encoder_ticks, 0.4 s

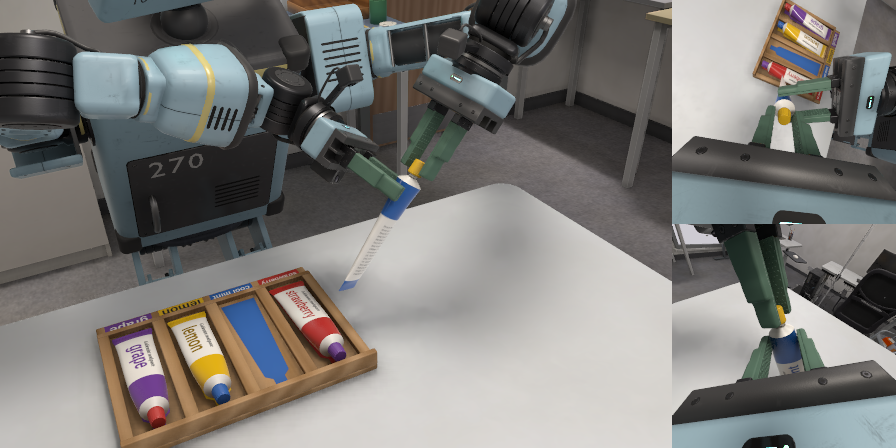R joints 144 1 -103 109 -142 72 -108, 514 149 180, 84 39 -37, 54 -69 48, 36. L joints -44 131 95 92 127 -82 -32, 520 176 213, -1 -58 -82, -98 -14 11, 25. Torso joints 382. Base. Camera 1117 -204 553, -78 35 -51, 43 90 -5
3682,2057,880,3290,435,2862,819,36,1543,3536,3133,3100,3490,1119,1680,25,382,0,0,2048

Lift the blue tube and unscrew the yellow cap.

3682,2056,880,3291,434,2863,819,30,1489,3544,3206,3095,3457,1087,1114,25,382,0,0,2048
